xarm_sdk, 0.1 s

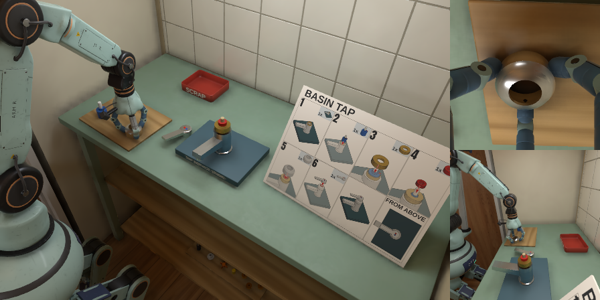R 373 43 26, 1 0 -100, 49 87 0, 49, tips 0 -33 146, 28 17 146, -27 16 146. Base. Camera -186 -751 823, 58 43 -69, 60 -80 0
arm.set_servo_cartesian([372.9, 43.5, 25.7, -179.9, 0.5, 150.6])
arm.set_gripper_position(290)
arm.move_thumb(0.0, -32.6, 146.0)
arm.move_index(28.5, 16.6, 146.4)
arm.move_middle(-26.9, 16.0, 146.2)
base.move(0.0, 0.0, 0.0)

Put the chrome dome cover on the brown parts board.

arm.set_servo_cartesian([372.7, 43.5, 25.4, -180.0, 0.5, 150.7])
arm.set_gripper_position(320)
arm.move_thumb(0.0, -36.6, 146.0)
arm.move_index(31.5, 18.1, 146.4)
arm.move_middle(-30.4, 17.5, 146.2)
